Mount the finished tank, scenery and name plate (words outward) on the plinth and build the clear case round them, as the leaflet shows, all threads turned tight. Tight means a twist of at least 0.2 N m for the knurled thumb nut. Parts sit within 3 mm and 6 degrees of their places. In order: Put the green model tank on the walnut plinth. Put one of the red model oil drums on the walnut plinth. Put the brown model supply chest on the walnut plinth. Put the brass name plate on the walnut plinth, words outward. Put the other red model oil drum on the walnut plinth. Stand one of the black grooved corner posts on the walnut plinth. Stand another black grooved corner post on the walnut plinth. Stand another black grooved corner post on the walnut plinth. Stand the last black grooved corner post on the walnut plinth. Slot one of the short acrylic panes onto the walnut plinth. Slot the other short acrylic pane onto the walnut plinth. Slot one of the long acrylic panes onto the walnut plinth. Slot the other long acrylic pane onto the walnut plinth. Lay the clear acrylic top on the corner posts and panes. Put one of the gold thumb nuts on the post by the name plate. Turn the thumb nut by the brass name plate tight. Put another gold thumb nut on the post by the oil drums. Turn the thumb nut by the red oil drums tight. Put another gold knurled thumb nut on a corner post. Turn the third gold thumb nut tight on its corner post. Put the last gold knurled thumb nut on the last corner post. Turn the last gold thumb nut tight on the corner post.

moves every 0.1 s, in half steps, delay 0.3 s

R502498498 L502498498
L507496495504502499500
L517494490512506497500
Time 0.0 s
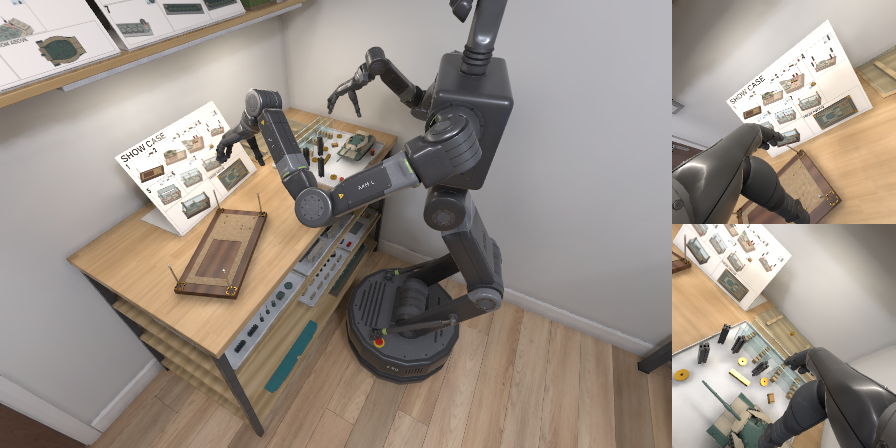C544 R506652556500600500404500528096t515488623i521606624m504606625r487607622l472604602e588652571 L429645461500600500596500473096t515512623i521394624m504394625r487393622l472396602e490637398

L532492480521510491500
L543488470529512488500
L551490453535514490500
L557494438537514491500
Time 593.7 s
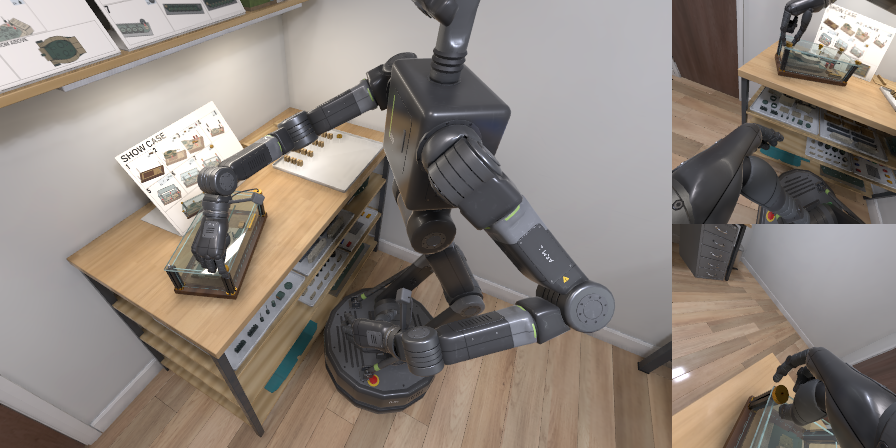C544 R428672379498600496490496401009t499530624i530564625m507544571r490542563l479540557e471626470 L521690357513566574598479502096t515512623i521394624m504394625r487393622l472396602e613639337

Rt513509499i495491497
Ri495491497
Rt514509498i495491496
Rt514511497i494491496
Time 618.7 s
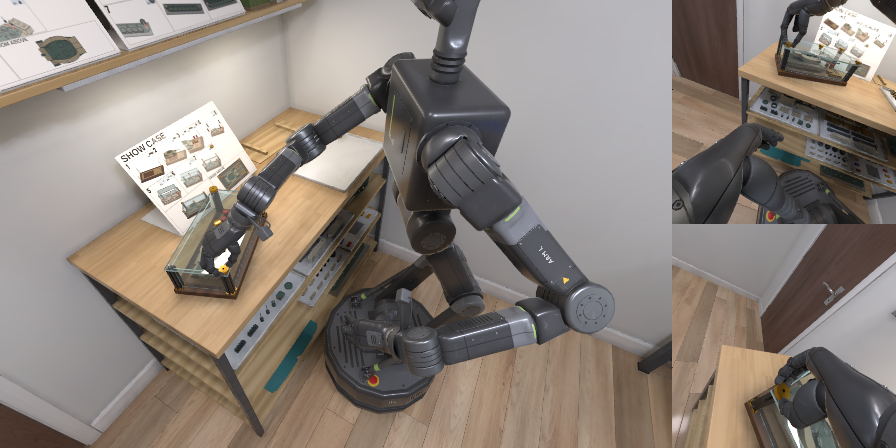C544 R429672379493600497412492453015t505535622i525562625m508568626r490543557l480538554e477635468 L521690356513566574598479502096t515512623i521394624m504394625r487393622l472396602e613639337

hold
hold
R501498506500508500500e496490497
R501498506500514500500e493486493
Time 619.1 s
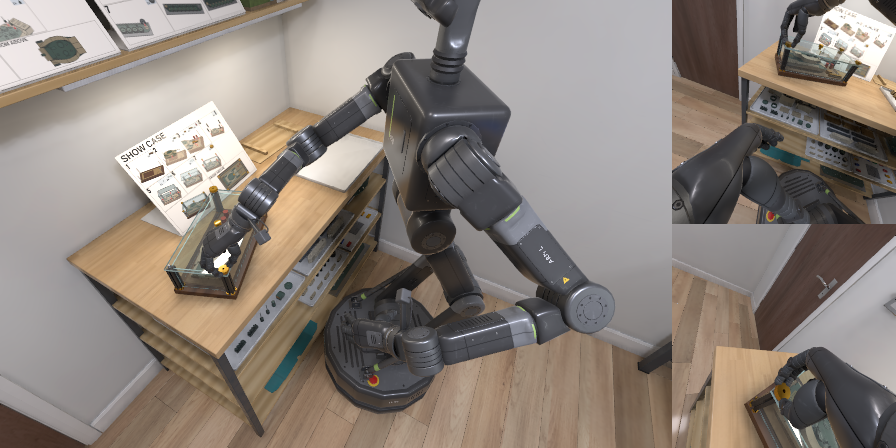C544 R429672379492600498409492459014t505535622i525562625m508568626r490543557l480538554e477635466 L521690356513566574598479502096t515512623i521394624m504394625r487393622l472396602e613639337

R501498506500516500500
R501498506502516498500e495488489
hold
R501496506502506500500
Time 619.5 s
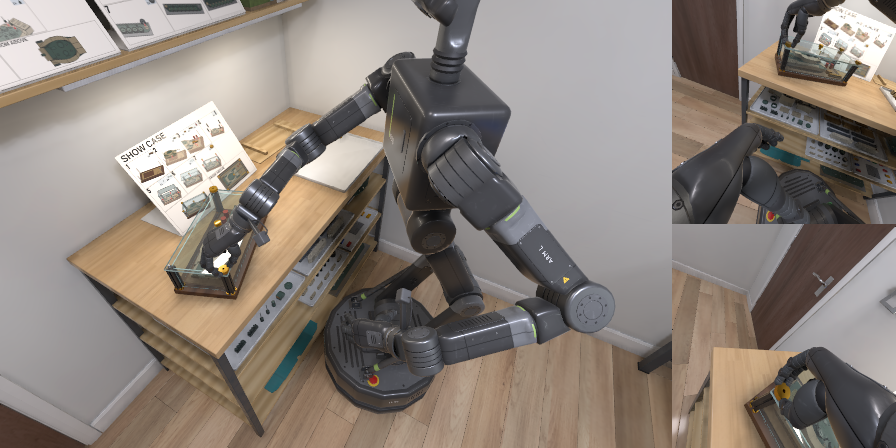C544 R429672378492600498407492463014t505535622i525562625m508568626r490543557l480538554e476634466 L521690356513566574598479502096t515512623i521394624m504394625r487393622l472396602e613639337

hold
hold
R501498506500508500500e497492494
R501498506500512500500e495488489
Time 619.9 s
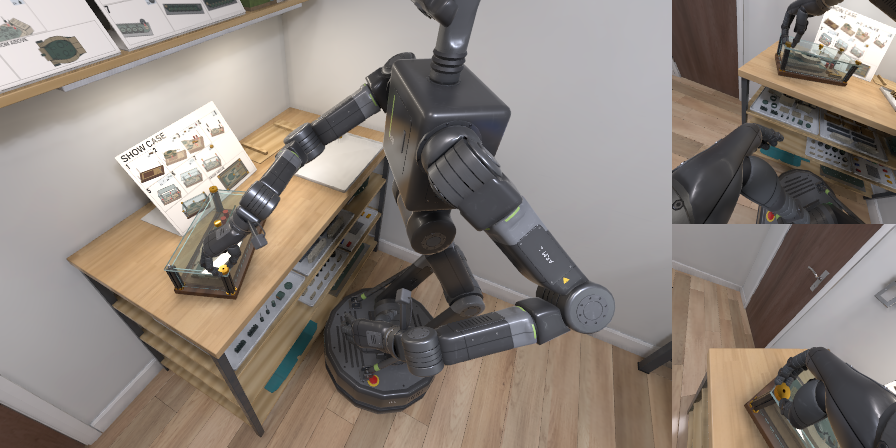C544 R429672378492600499405492468014t505535622i525562625m508568626r490543557l480538554e476633465 L521690356513566574598479502096t515512623i521394624m504394625r487393622l472396602e613639337

R501498506500516498500
R501498506502516498500e496486484
hold
R501496506502506500500l500500501
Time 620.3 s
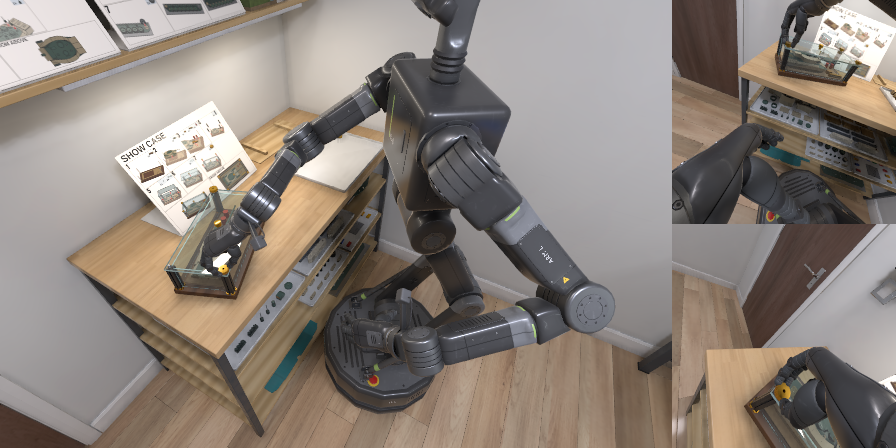C544 R429672378492600499404492473014t504536621i525561624m508568626r490543557l480538554e475631464 L521690356513566574598479502096t515512623i521394624m504394625r487393622l472396602e613639337

hold
hold
R501498506500508500500e497494492
R501498504500512500500e496488486
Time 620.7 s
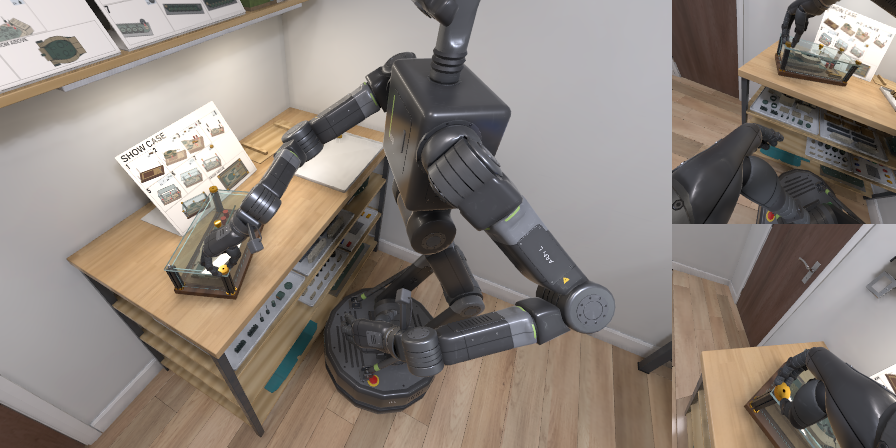C544 R429672378492600500403492478014t504536621i525561624m507568626r490543557l479538554e475630462 L521690356513566574598479502096t515512623i521394624m504394625r487393622l472396602e613639337

R501498504500516500500i497490497
R501496506502516500500e498486484
hold
hold
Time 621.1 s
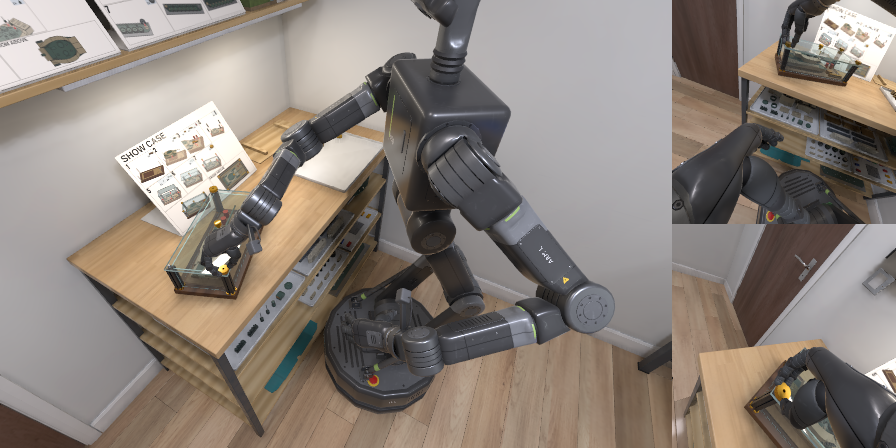C544 R429672378492600500402492482013t503536621i525561624m507568626r490543557l479538555e474629462 L521690357513566574598479502096t515512623i521394624m504394625r487393622l472396602e613639337

hold
R501498504500508498500e499492490
R501498504500514498500e498486484
R501498504502516500500
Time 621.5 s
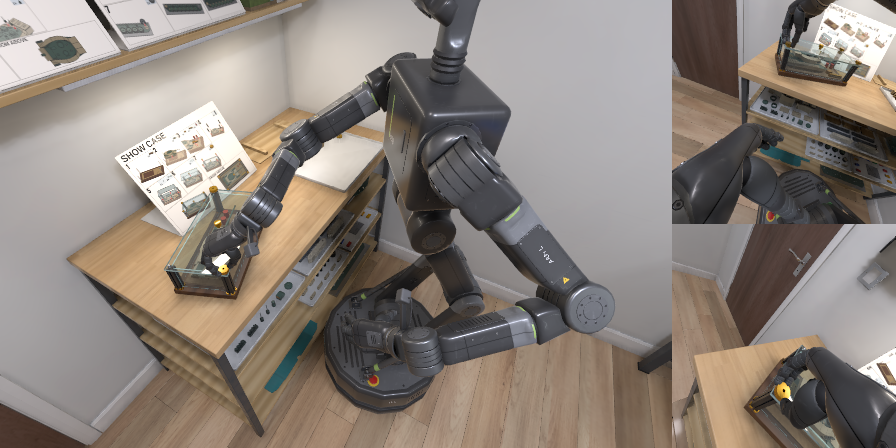C544 R429672378492600500401492487013t504536621i525562625m508568626r490543557l479538555e474627460 L521690356513566574598479502096t515512623i521394624m504394625r487393622l472396602e613639337

R501498504502516500500e498484482
hold
hold
hold
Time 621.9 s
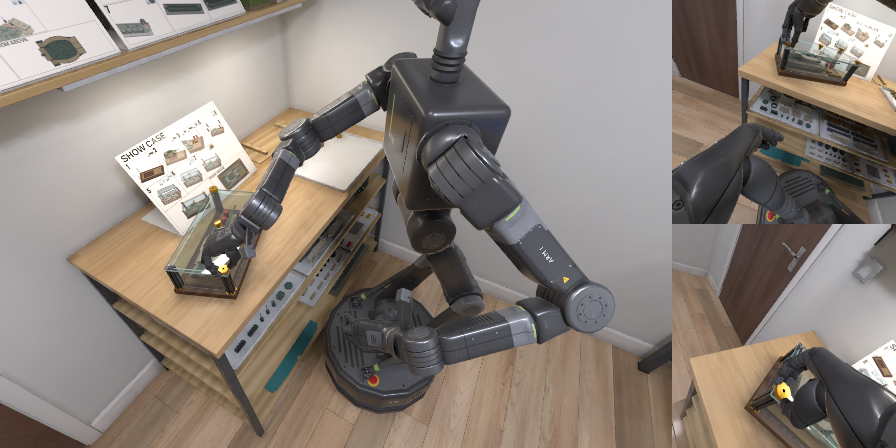C544 R429672378492600501400492495013t503536621i525561625m508568626r490543557l479538555e474626458 L521690357513566574598479502096t515512623i521394624m504394625r487393622l472396602e613639337

R501498506500508498500
R502498504500514498500e500488484
R502498502502516500500
R502498502502516500500e499482478
hold
